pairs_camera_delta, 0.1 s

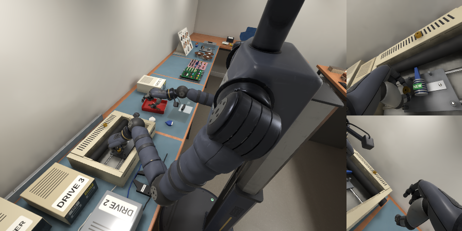R -154 -72 985, -64 52 57, -77 -48 -43, 32, tips 15 15 124, 15 79 125, 6 43 74, -10 41 66, -21 39 59. L -284 176 846, -10 77 64, 100 7 6, 7, tips 15 -30 124, 17 -59 126, 7 -45 63, -10 -42 56, -22 -42 51. Base. Camera 764, 10 -77 -63

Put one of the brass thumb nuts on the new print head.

R: position x=+0 y=+0 z=+0 grip=+1 thumb thumb_x=+0 thumb_y=+0 thumb_z=+0 middle middle_x=+0 middle_y=+0 middle_z=-1 ring ring_x=+0 ring_y=+0 ring_z=+0 little little_x=+0 little_y=+0 little_z=+0 | L: position x=+0 y=+2 z=+2 grip=-7 thumb thumb_x=+2 thumb_y=-15 thumb_z=-4 index index_x=+2 index_y=+15 index_z=-6 middle middle_x=+0 middle_y=+0 middle_z=+0 ring ring_x=+0 ring_y=+0 ring_z=+0 little little_x=+1 little_y=+1 little_z=+1 | base forward=+0 left=+0 turn_left=+0.0
